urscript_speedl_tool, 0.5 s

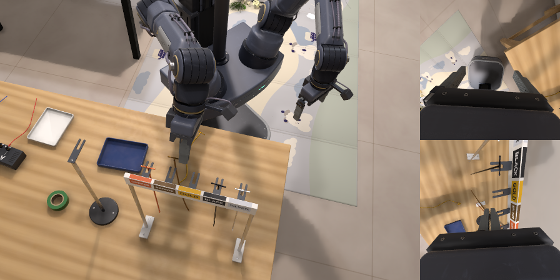R -40 729 400, -10 91 -41, -22 -42 -88, 2. L 349 939 705, 0 100 0, -77 0 -64, 110. Camera 1871, 2 85 52, 100 -3 0

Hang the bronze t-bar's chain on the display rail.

speedl(in_tool([0.000, 0.047, 0.038, 0.00, 0.00, 0.00]), a=5) # right
rq_move(254) # right
speedl(in_tool([0.000, 0.000, 0.000, 0.00, 0.00, 0.00]), a=5) # left
rq_move(0) # left
